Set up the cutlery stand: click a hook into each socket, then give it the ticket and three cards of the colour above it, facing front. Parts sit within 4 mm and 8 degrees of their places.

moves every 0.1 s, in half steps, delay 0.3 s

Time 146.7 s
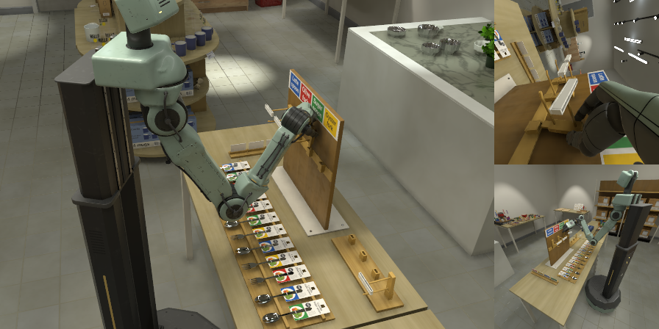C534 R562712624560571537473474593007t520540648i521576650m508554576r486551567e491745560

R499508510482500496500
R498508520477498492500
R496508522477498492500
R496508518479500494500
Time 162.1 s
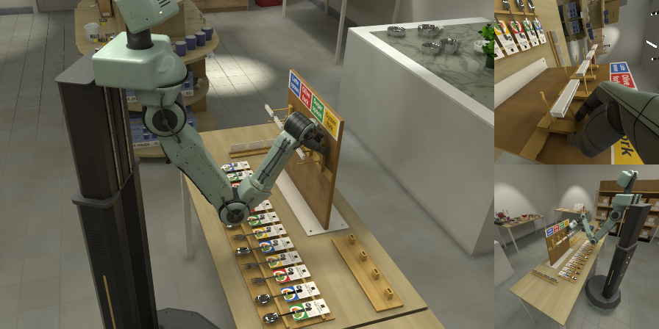C534 R568719603568571519474500596007t518539648i522576650m508554576r486551567e493744555

Rt500499500i499500500
Ri499500500
R500502500i500500499
Rt501500500i500500499
Rt500498500i500502500
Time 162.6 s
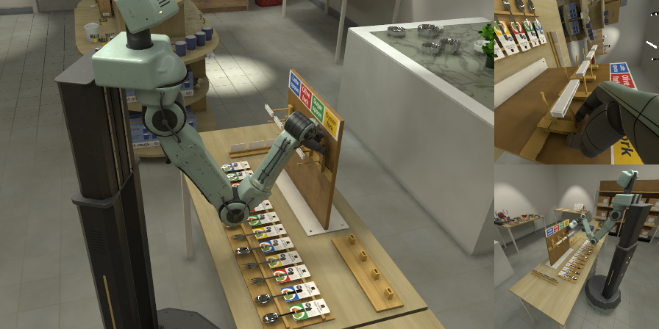C534 R568719603567571519473500596010t517537648i521577650m508554576r486551567e493744555

Rt501492500i500507500m500499504r500499504
R494494499t501490500i499508500m500499507r500499506
R486486495t501496500i499502500m500500507r500499506
R475476488502504500500t501498500i499502500m499500507r500499507
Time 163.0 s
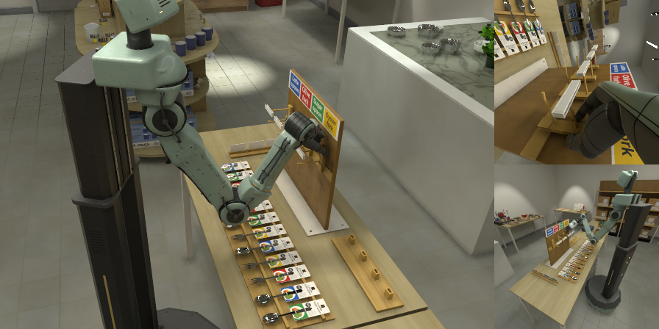C534 R568719603567571519473500596012t518535648i521579650m508554576r486551567e493744555

R468468481504508502500t501496501i500505500m499500507r500499506
R469472471507516505500t501493501i500508500m500500503r500499505
R474478462509524509500i499505500m500500503
R480486458509528509500t500497500i499501500r500499501
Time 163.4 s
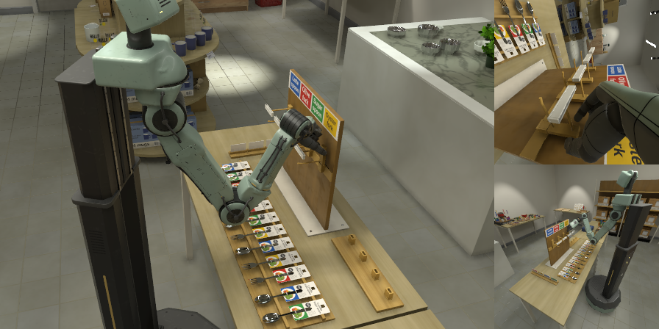C534 R564715601568571518475499597022t519528648i520585650m508553585r486550576e493744554

R484490457509528509500
R489492469507522507500
R492494481504514504500
R497498490502508502500
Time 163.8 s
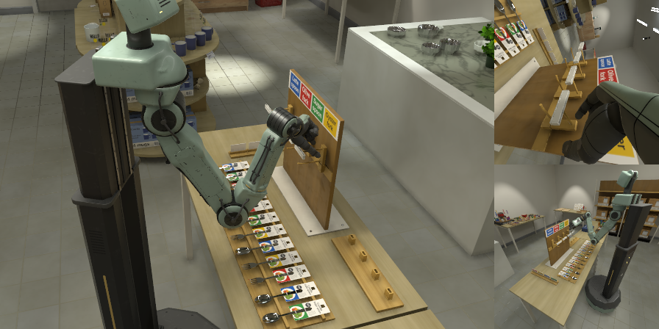C534 R559711592566574511493492599031t519522649i519591650m508552589r486549580e492745552

hold
hold
hold
Rt500499500i500501500m500500501
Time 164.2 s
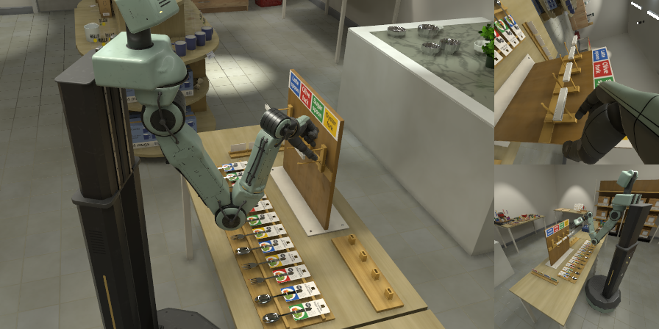C534 R557710588565576507503488599031t519522649i519591650m508552589r486548579e491746550

Rt500491502i501510502m499501514
Rt500479502i504521502m498516540
Rt500471499i508527499m498551555
Rt500475497i507520498m499567543
Ri507513498m502553519
Rm503528502
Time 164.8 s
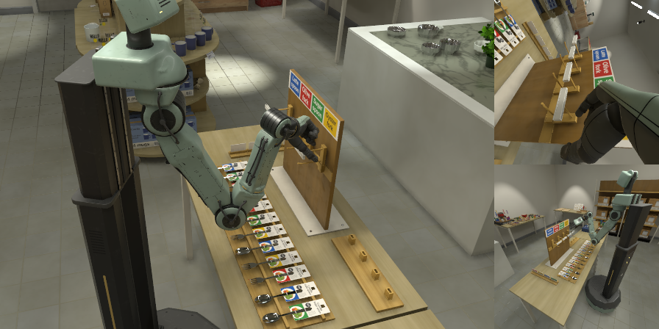C534 R557710588565576507503488599048t519512651i521603652m507554608r486548579e491746550

hold
hold
B500500499
B500500494
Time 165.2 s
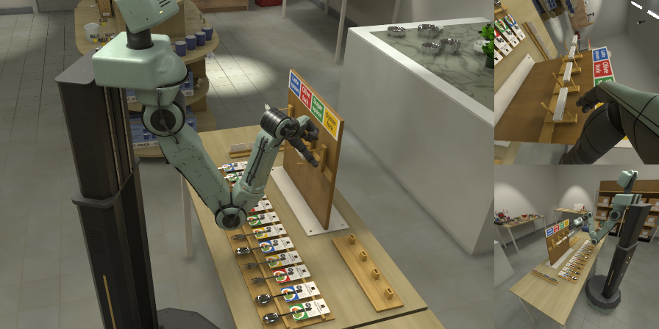C534 R557710588565576507503488599115t519488648i530624650m508622651r486548579e491746550

B500500487
B500500479
B500500472
R500500498 B500500465
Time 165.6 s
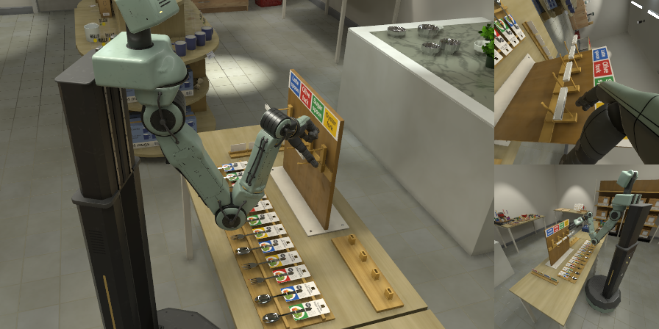C534 R558710587565576506504488599115t519487647i530623650m508626650r486548579e491746550

B500500460
B500500454
B500500449
R500500498 B500500444
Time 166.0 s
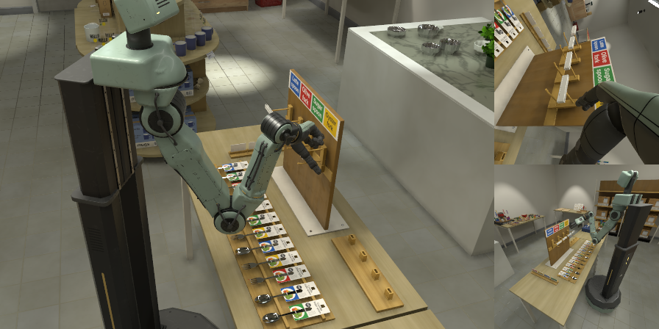C534 R560710576565576501512488599115t519487647i530623650m508626650r486548579e491746544

B500500440
B500500437
B500500435
B500500434
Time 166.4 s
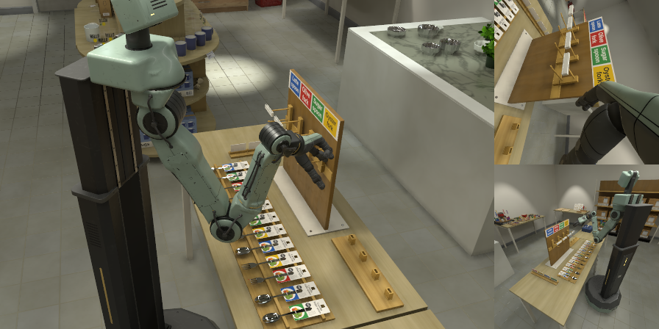C534 R563710555564576491527488596115t519487647i530623650m508626650r486548579e489746534

B500500433
B500500434
B500500435
B500500437
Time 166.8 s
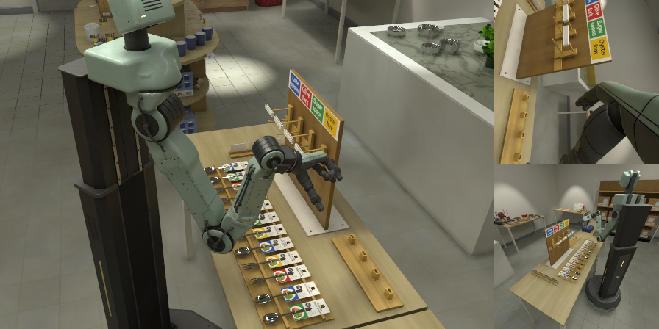C534 R561710528561576478546488588115t519487647i530623650m508626650r486548579e485746522

B500500439
B500500443
B500500448
B500500453
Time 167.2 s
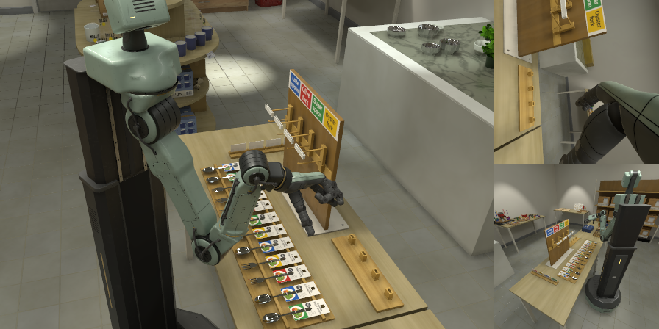C534 R554710501556576467562488577115t519487647i530623650m508626650r486548579e478746511

B500500458
R500500502 B500500464
B500500471
B500500478
